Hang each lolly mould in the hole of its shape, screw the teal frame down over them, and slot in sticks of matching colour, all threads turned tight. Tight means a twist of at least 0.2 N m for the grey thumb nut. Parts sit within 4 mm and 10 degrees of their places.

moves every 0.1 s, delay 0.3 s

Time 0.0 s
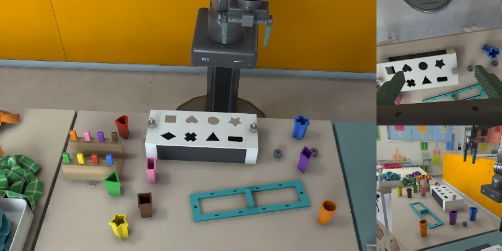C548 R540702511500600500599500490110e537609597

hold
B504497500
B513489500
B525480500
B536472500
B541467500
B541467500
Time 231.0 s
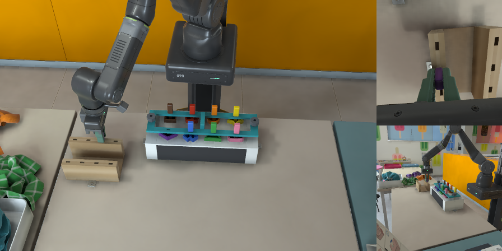C548 R431762467500600500496500400011e476638516

R501462501
R501459500
R504462501
R517470503
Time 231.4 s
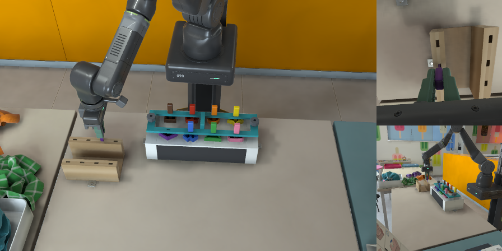C548 R431750467500600500496500400011e479633521

R532478504
R547486505
R556493506
R560497507
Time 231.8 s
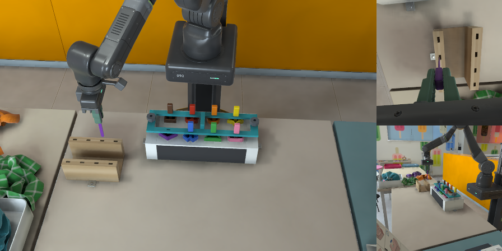C548 R436738468500600500496500400011e485626528

R559499508
R556500508
R551500507500501499500
R537499504
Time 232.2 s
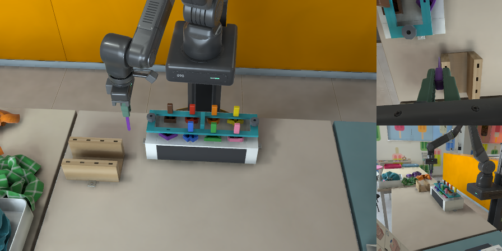C548 R463735471499600500496500400011e498620535

R523499503
R510500502
R503500501
hold
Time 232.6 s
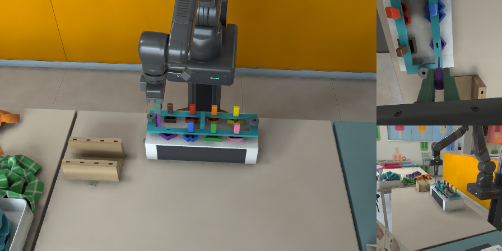C548 R480735473500600500495500400011e505617539

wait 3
R499499501
hold
hold
R500500501
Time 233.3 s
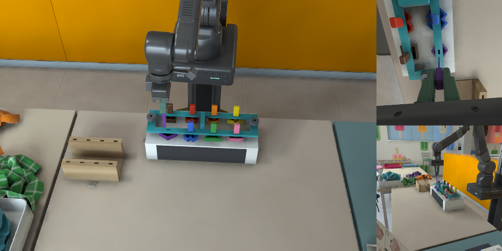C548 R480735473500600500495500400011e505617539

hold
R501500501
R504501501
R508502501
R508504500
R506505500
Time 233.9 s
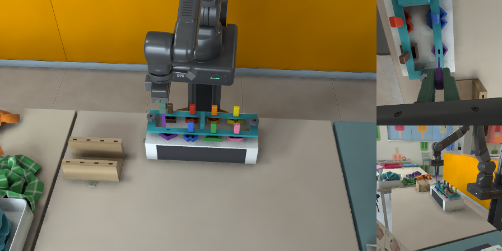C548 R481736473500600500495500400011e506617539

R503506501499500500500
R501505501
hold
hold
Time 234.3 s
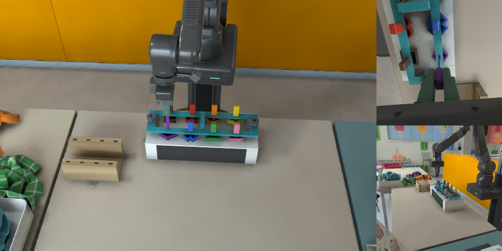C548 R483738473500600500495500400011e506618538

hold
R500506501
R500514501
R500521501
R500526501
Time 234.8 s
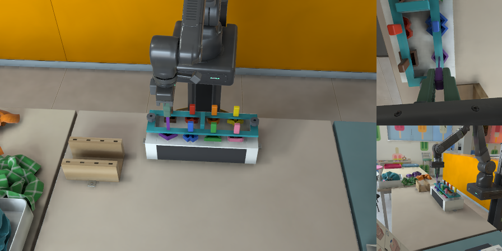C548 R483740473500600499495499400011e506618537

R501525501
R501521501
R500514501
R500509501
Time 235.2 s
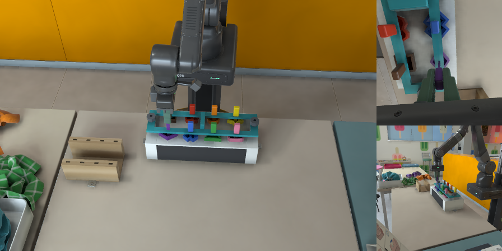C548 R483750473500600500495500400011e506622530

hold
hold
hold
R500500501500500500512
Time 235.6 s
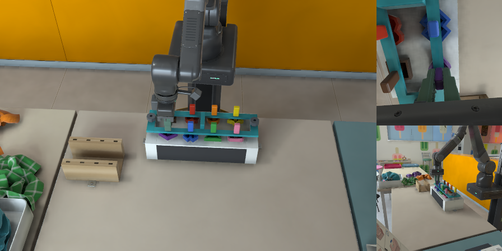C548 R483755473500600500495500400011e505624526

hold
hold
hold
hold
hold
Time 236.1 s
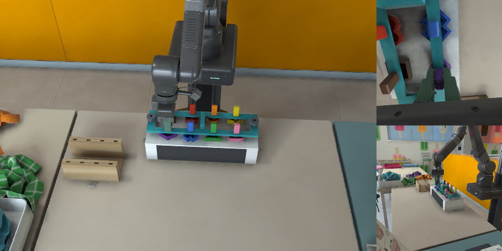C548 R483755473500600500495500400023e505624526

R500496501
R500490501
R500479501
R501468501
R501461501
R500458501
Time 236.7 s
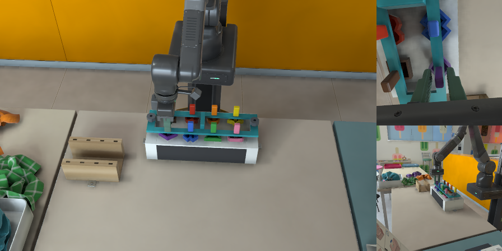C548 R483751473500600500495500400023e506622530

R500463501501500500540
R500474501501500500540
R500486501500500500540
R500494500500500500540
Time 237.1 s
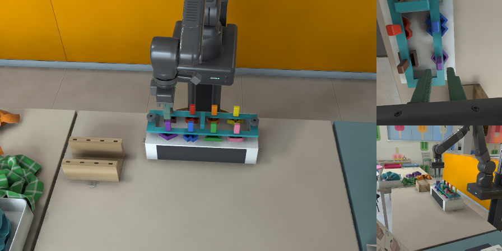C548 R483735473500600499495499400023e507616541

R500499500500500500540
R500500501500500500534
hold
hold
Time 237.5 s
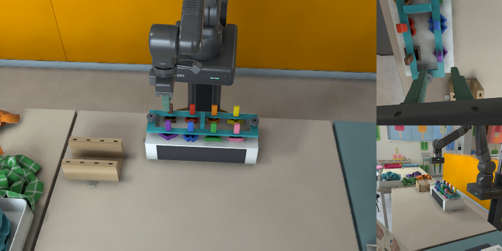C548 R483730473500600500495500400057e507616543

hold
hold
hold
hold
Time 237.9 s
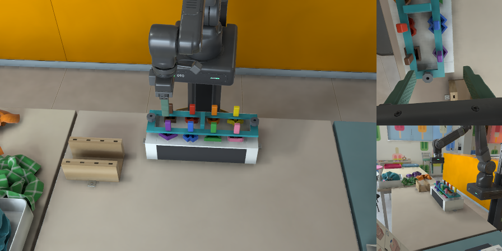C548 R483730473500600500495500400081e507616543

hold
hold
hold
hold
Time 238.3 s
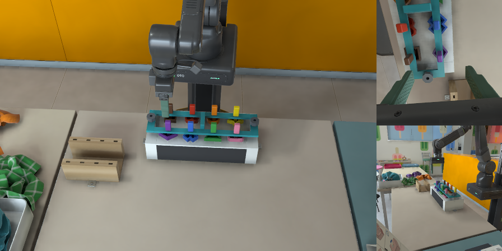C548 R483730473500600500495500400081e507616543

hold
hold
hold
